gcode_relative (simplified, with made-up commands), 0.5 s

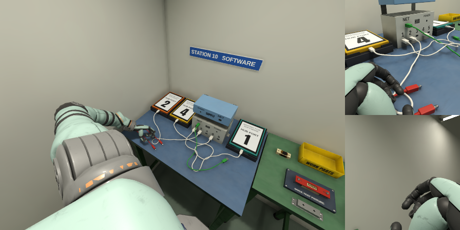R 473 -216 258, 77 34 -54, 61 -63 48, 14, tips 14 21 91, 14 58 91, 5 36 63. L 212 549 38, 4 -66 -75, -100 -5 0, 10, tips 14 -24 90, 15 -56 91, 5 -37 62. Base. Head 55 42. Camera 60 71 672, 40 62 -68, 82 -57 -3

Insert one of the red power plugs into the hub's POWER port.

T1 G91 G1 X0.0 Y0.0 Z0.0 A0.0 B0.0 C0.0 S13.5
T2 G91 G1 X0.4 Y-11.8 Z-8.2 A0.1 B0.2 C0.2 S11.4
